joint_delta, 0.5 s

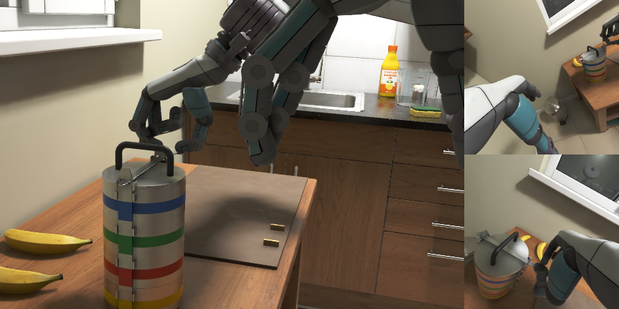R joints 133 29 -106 111 56 -72 98, 744 42 217, 4 11 -99, 100 -8 3, 9, tips 25 36 134, 27 76 136, 9 56 79. L joints 108 106 -59 130 88 -69 28, 502 499 364, 0 0 -100, -100 0 0, 119, tips 22 14 152, 30 -130 154, 6 -130 154. Torso joints 394. Base. Camera 564 862 447, 9 -96 -26, -99 -10 5

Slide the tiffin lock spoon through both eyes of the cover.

R500493500496500499503491t501508496i501492496m500500501 L500500499500500501500500 B500500500
